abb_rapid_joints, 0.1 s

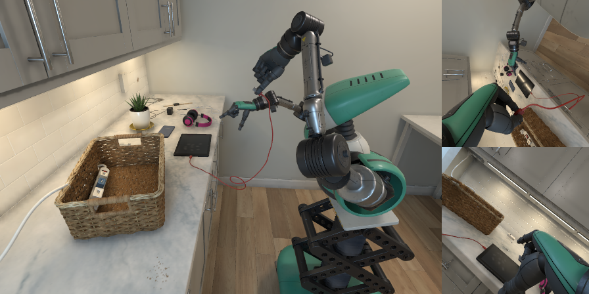R joints 23 84 19 137 62 -52 42, 521 -235 1056, 57 14 -81, 78 22 58, 69, tips 15 -10 124, 15 104 124, 6 44 74, -10 40 66, -21 39 60. L joints 142 29 -54 84 105 -104 -31, 429 75 1292, 57 17 -80, -5 98 17, 0, tips 16 -38 124, 16 -54 126, 7 -45 63, -10 -43 56, -22 -42 51. Torso joints 137. Base. Camera 488 844 1494, 6 -88 -47, -100 -8 1
T_ROB_R: MoveAbsJ [23.3,84.5,18.7,137.4,62.2,-51.9,41.7], vmax, fine, tool0;
T_ROB_R: g_MoveTo 69.2;
T_ROB_R: Set_thumb [15.1,-10.5,123.5];
T_ROB_R: Set_index [15.1,103.9,124.3];
T_ROB_R: Set_middle [6.2,43.6,74.4];
T_ROB_R: Set_ring [-9.8,39.7,66.1];
T_ROB_R: Set_little [-21.3,39.2,59.7];
T_ROB_L: MoveAbsJ [142.5,28.9,-54.1,83.6,104.7,-104.4,-31.3], vmax, fine, tool0;
T_ROB_L: g_MoveTo 0.0;
T_ROB_L: Set_thumb [15.7,-37.6,124.2];
T_ROB_L: Set_index [16.1,-54.2,126.1];
T_ROB_L: Set_middle [6.5,-45.1,62.6];
T_ROB_L: Set_ring [-9.9,-42.7,56.1];
T_ROB_L: Set_little [-21.8,-42.1,50.7];
Set_torso [136.8];
Set_base [0.0,0.0,0.0];

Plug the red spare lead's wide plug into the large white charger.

T_ROB_R: MoveAbsJ [23.6,84.9,18.9,137.3,62.7,-52.0,41.8], vmax, fine, tool0;
T_ROB_R: g_MoveTo 68.8;
T_ROB_R: Set_thumb [15.1,-10.6,123.9];
T_ROB_R: Set_index [14.9,103.2,124.9];
T_ROB_R: Set_middle [6.2,43.6,74.5];
T_ROB_R: Set_ring [-9.8,39.7,65.9];
T_ROB_R: Set_little [-21.1,39.2,59.8];
T_ROB_L: MoveAbsJ [142.8,28.6,-54.1,83.0,104.7,-104.7,-31.5], vmax, fine, tool0;
T_ROB_L: Set_thumb [19.2,-59.6,115.2];
T_ROB_L: Set_index [21.1,-30.2,115.1];
T_ROB_L: Set_middle [6.5,-45.1,62.5];
T_ROB_L: Set_ring [-10.2,-42.2,56.4];
T_ROB_L: Set_little [-21.4,-41.9,50.9];
